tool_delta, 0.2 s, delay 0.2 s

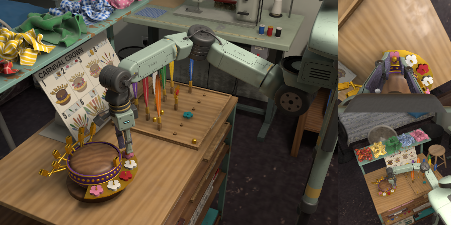R -128 767 960, 8 100 4, 43 0 -90, 23. Base. Camera 874, 0 56 83, 100 -1 0

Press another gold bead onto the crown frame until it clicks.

R558492480498498505500 B500500500
